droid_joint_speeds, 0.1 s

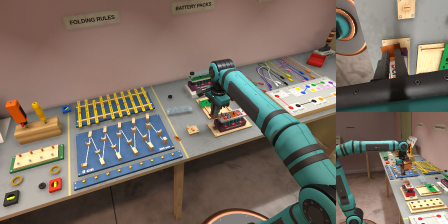R joints 27 -15 107 1 88 80, 451 -199 136, 0 1 -100, 96 -29 0, 12. Camera 63 454 809, 54 -51 -67, -69 -72 -2

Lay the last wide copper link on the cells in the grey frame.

[0.37, 0.09, -0.07, 0.01, -0.01, -0.14, 0.93]
